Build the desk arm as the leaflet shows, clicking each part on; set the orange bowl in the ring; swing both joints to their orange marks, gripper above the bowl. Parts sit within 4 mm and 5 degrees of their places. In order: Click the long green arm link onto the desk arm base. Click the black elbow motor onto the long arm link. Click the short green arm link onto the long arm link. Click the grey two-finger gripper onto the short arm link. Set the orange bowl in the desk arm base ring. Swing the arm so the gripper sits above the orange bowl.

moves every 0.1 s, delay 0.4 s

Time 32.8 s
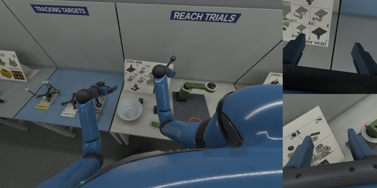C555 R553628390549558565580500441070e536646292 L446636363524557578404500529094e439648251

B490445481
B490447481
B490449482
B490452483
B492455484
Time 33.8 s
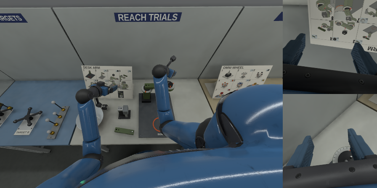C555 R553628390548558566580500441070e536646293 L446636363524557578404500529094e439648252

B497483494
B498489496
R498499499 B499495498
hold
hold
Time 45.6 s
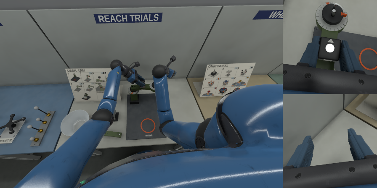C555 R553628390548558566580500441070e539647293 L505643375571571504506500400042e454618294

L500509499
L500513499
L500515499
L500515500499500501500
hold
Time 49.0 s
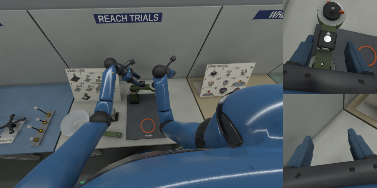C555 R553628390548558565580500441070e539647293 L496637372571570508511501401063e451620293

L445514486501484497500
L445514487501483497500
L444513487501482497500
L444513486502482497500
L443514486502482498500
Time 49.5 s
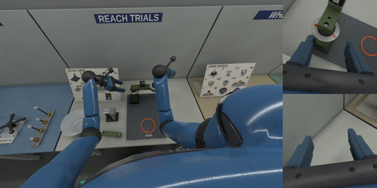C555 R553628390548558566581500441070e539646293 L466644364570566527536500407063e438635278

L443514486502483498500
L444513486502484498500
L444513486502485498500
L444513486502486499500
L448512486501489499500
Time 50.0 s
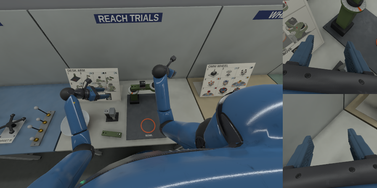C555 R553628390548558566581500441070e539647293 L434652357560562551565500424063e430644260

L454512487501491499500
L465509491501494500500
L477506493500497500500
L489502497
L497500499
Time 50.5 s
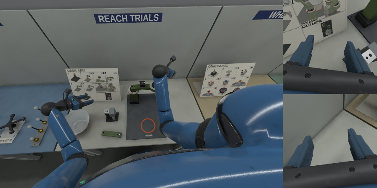C555 R553628390548558566581500441070e539647293 L404658349547558567582500442063e425647250

hold
hold
hold
hold
hold
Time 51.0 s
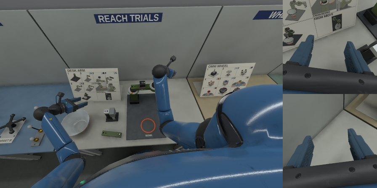C555 R553628390548558566580500441070e539647293 L396661346545557569584500446063e422646249

L501500501
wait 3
B497499501
B487496505
B474491511
B462487516
B452484519
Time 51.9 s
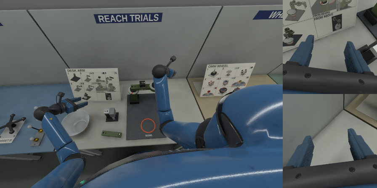C555 R553628390548558566580500441070e539647293 L396661347544557569584500446063e422646249

B445481521
B443480523
B445481523
B450483521
B459486518
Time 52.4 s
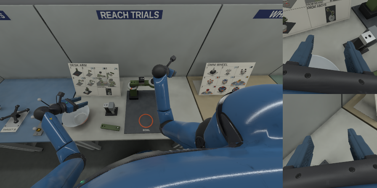C555 R553629390549558565580499441070e540646292 L396661346545557569584499446063e423646248

B470489513
B482494507
hold
hold
L497503503
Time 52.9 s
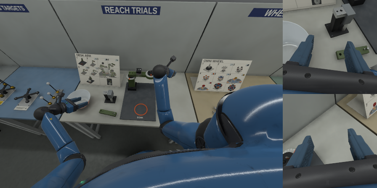C554 R553628390548558566580500441070e538647294 L396660347544557569584500446063e421646250

hold
hold
hold
hold
hold
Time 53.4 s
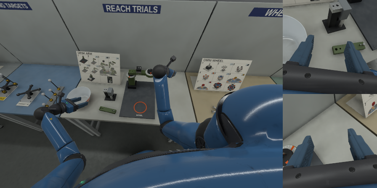C555 R553628390548558565581500441070e540646292 L396661346545557569584499446063e423646248

hold
hold
R488505497499497500500
R476511492498494499497
R463517489496491499500
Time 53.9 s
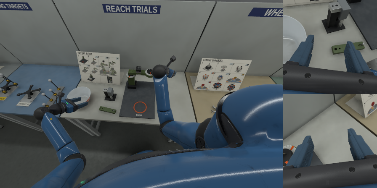C555 R553628390548558566580500441070e539647293 L396661347544557569584500446063e422646249

R453522487495489498500
R447525486494487497500
R444526486493487497500
R444526486495487497500
R446525486499488496500
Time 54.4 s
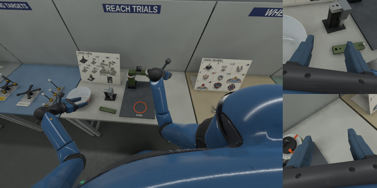C555 R543633387544560567585497447070e537648289 L396661347544557569584500446063e422646249

R448522488510490494500
R450519490521491494497
R455515492526489495500
R459511493528486495500
R461510493527482497500
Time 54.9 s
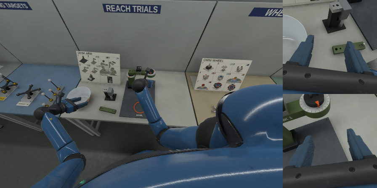C555 R514647380532562571594487469067e533650280 L396661346544557569584500446063e422646249

R462510493524479498500
R462510492521476499500
R461510491517473500500
R461512490512470500500
R460514489507469499500
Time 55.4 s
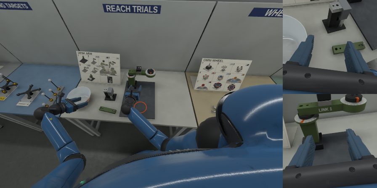C555 R489655375516521596598488486064e539653266 L396661347545557569584500446063e422646249

R459516488501469497500
R459518487496469496500
R459520487492470494500
R459521486489471491500
R459520486488472490500
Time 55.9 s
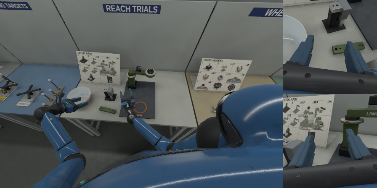C555 R467661370467493594594485532064e545653261 L396661347545557569584500446063e422646249

R460521485486474488500
R460522485485477484500
R461524486484481481500
R463523487484486480500
R467522487486490480500
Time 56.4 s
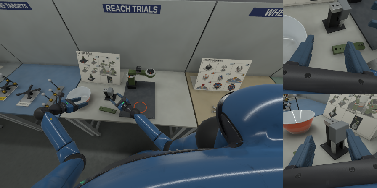C555 R444673361422513562560485579064e541653266 L396661347544557569584500446063e422646249

R474517489490493484500
R482511493493496489500
R491505496496498494500
R497500499
hold
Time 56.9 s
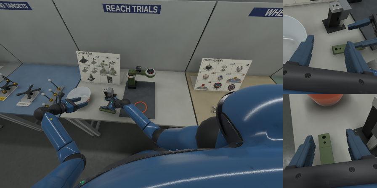C555 R423686353419553526528496596064e526648281 L396661347544557569584500446063e422646249

hold
hold
hold
R496509500
R493519501
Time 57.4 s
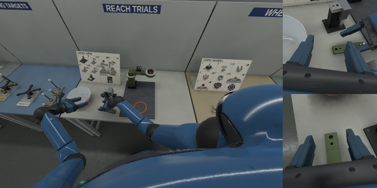C555 R418689351425563519524500597064e520645285 L396661347544557569584500446063e422646249

R492521501
R493519502
R493517502
R495514501500500500460
R497507500500500500460
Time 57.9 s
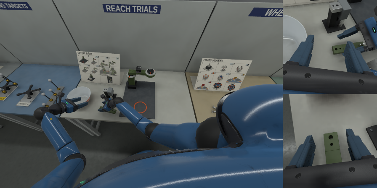C555 R416694352425563519524500597064e518644287 L396661347544557569584500446063e422646249

R500503500500500500460
R500500500
R500499500500500500460
R500499500500500500460
R500500500500500500466
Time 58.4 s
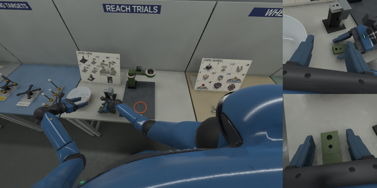C555 R413701352424563519524500597064e514641290 L396661347544557569584500446063e422646249

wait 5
R501500500
hold
hold
R501500499
hold
R500499500
R501491500
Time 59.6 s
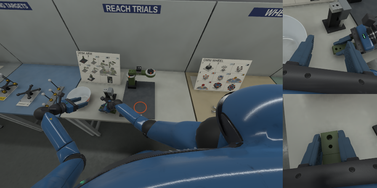C555 R413701352424563519524500597034e514641290 L396661347545557569584500446063e422646249

R504480502
R516474507
R530472513500499500500
R539471518500498500500
R543471521500498500500
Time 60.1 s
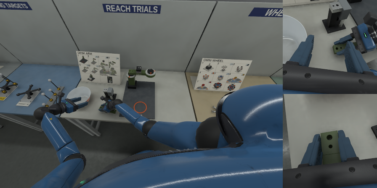C555 R413699352424563519524500597034e515642289 L396661346545557569584500446063e422646249

R545472521500498500500
R545472521500498500500
R544472521500497500500
R545472521500497500500
R545471521500497500500
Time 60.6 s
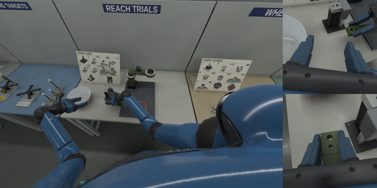C555 R432683361424563517522500597034e524646287 L396661347545557569584500446063e422646249

R545471521500497500500
R545471521500497500500
R545472521500497500500
R545472521500496500500
R545471522
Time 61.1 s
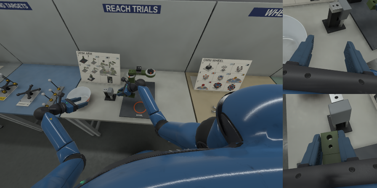C555 R457668372423563514518500598034e533646291 L396661347545557569584500446063e422646249

R545471522500497500500
R545471521500497500500
R545471521500497499500
R545471521
R542474519500498500500
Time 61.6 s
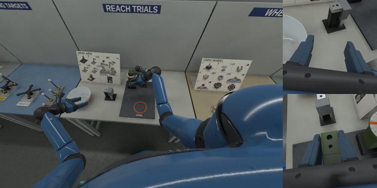C555 R482653384423563510513500599034e539642302 L396661347545557569584500446063e422646249

R536477516
R527483512
R517488508
R508494504
hold
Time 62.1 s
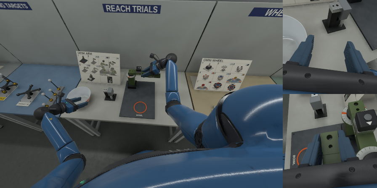C555 R505638395422563506508500600034e548633316 L396661346545557569584500446063e422646249

hold
hold
hold
R506502513
R511505526
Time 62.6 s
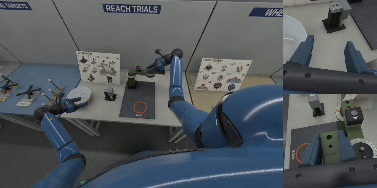C555 R512634398422563506508500600034e552629321 L396661347545557569584500446063e422646249

R514507533
R515508534500500499500
R511508524
R506510512
R502512505
R501511501
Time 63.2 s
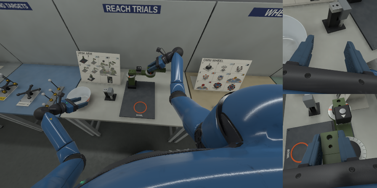C555 R515636405422562506507500600034e554622328 L396661347544557569584500446063e422646249

R500507500
hold
hold
hold
R500503499
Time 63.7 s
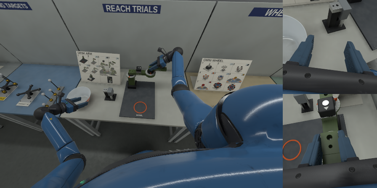C555 R519642414422563506507500600034e555616332 L396661347544557569584500446063e422646249

R500507499
R500509499
R501509500
R501511500500500499500
R501515500500500497500
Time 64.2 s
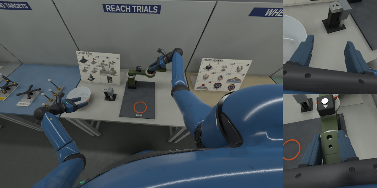C555 R519644414423563506507500600034e555616332 L396661347545557569584500446063e422646249

R501516500
R500516500499500497500
hold
R500515500
R500510500
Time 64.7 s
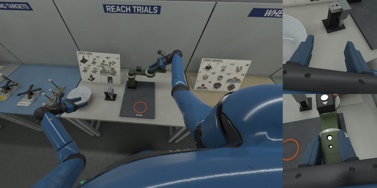C554 R519646416422563507507499600034e556616333 L396661347545557569584500446063e422646250

R500505500
R500501500
R500498500
R501497500
hold
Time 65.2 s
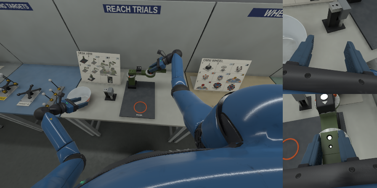C554 R519646416423563507508499600034e556616333 L396661347545557569584500446063e422646250

hold
R500498500499500499528
R500499500
hold
hold
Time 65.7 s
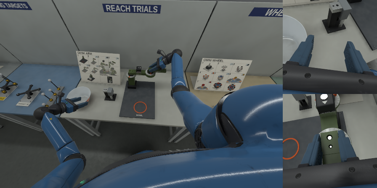C555 R519646414423564506507499600034e555617331 L396661346545557569584500446063e422646249

R500501499
R500501499500500500500
hold
hold
hold
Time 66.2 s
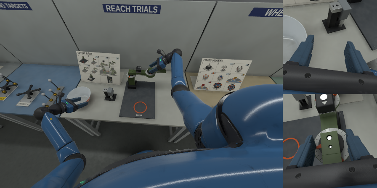C555 R519645415424565506508500600062e555616332 L396661347544557569584500446063e422646249

R500489500
R498479499
R487476495
R473480491500500501500
R457488486
R446495482500500502500
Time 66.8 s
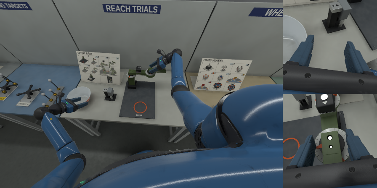C555 R519644414424565506508500600062e555616332 L396661347545557569584500446063e422646249

R441499480500500503500
R441500480500500504500
R442504480500500504500
R442508481500500504500
R443513481501499504500
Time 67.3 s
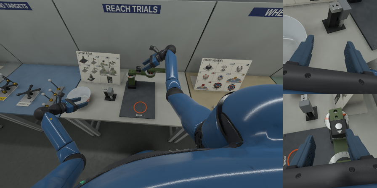C555 R501635409423563506508500600062e547621329 L396661347544557569584500446063e422646249

R445517482501500504500
R446522482500500503500
R447525482500500503500
R448528482500500503500
R450530483501500503500
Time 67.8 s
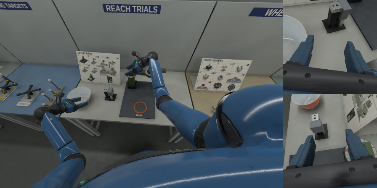C555 R469639398419558506507500600062e533628320 L396661347544557569584500446063e422646249

R455530485501500503500
R461528487
R471522491500501501500
R481515494
R491507497
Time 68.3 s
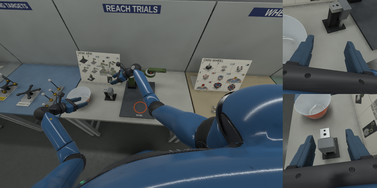C555 R440653389416554506507500600062e522631313 L396661347544557569584500446063e422646249

hold
hold
hold
hold
R501500501
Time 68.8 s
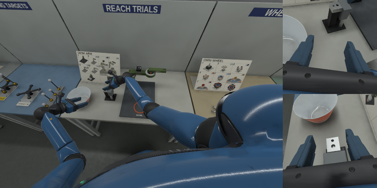C555 R425664384415552507508500600062e516630311 L396661347545557569584500446063e422646249

hold
hold
hold
R496509500500500501500
R492518500
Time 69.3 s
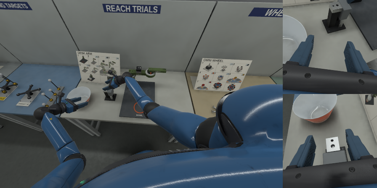C555 R425664384415552507508500600062e516630311 L396661347545557569584500446063e422646249

R490520500500499500500
R491518501
R492516501
R494513500500500500460
R497507500501500500460
R500503499500500500460
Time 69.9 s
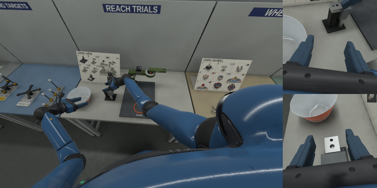C555 R423669384414551506508500600062e514627313 L396661347544557569584500446063e422646249

hold
R500500500500500500460
R500499500500500500466
hold
hold
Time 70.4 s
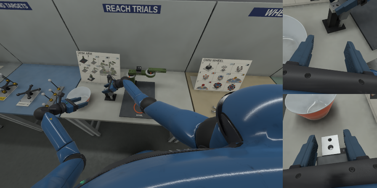C555 R420676384414551506507500600046e511624316 L396661347544557569584500446063e422646249

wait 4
R500499499
hold
hold
R500494500503500502500
R500487500505500503500
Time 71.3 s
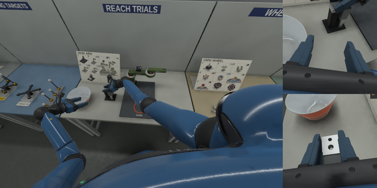C555 R420676384414551506507500600034e511623316 L396661347545557569584500446063e422646249

R500480500507500504500
R501475499509500506500
R507469496511500507500
R514462493512500508500
R520456488513499509500
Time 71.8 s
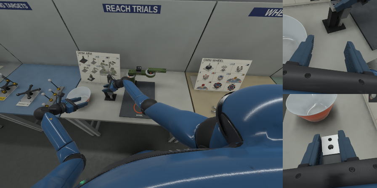C555 R420673384413549508507496600034e513626314 L396661346545557569584500446063e422646249

R524453484514498508500
R527451483515498507500
R528450482515498507500
R528450482514498506500
R528450482514498504500
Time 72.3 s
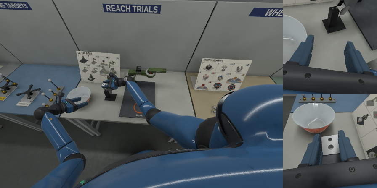C555 R425655381408535517509477597034e521637303 L396661346545557569584500446063e422646249

R528450482514497503500
R529450483515497502500
R531452484515499501500
R534454485515500501500
R538457488515501500500
